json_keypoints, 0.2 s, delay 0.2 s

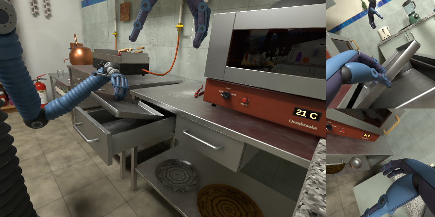R 694 126 997, 0 0 -100, 100 0 0, 116, tips 15 -27 139, 23 111 142, 6 111 142, -11 111 137. L 416 455 742, 28 -58 -77, -70 43 -57, 2, tips 16 -33 144, 22 -52 143, 6 -48 142, -10 -48 137. Camera 774 -248 977, -17 92 -34, 97 21 7
{"right": {"points": [694.0, 125.9, 1116.6, 625.7, 125.6, 996.7, 761.9, 125.7, 996.5], "thumb": [15.0, -27.0, 138.7], "index": [23.1, 110.7, 142.2], "middle": [6.1, 110.9, 142.1], "ring": [-10.6, 111.5, 137.5]}, "left": {"points": [382.6, 523.8, 834.0, 408.1, 459.5, 735.3, 423.5, 449.9, 748.0], "thumb": [16.1, -33.1, 143.9], "index": [22.3, -52.1, 143.3], "middle": [5.6, -48.3, 142.4], "ring": [-10.2, -48.2, 137.4]}}

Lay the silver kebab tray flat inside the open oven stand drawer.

{"right": {"points": [693.7, 125.6, 1116.7, 625.5, 125.5, 996.8, 761.7, 125.5, 996.6]}, "left": {"points": [392.2, 512.3, 812.3, 418.3, 471.8, 701.9, 432.0, 460.5, 711.1], "thumb": [15.6, -54.0, 141.4], "index": [19.7, -36.3, 136.2], "middle": [5.8, -43.2, 138.8], "ring": [-10.3, -45.7, 136.5]}}
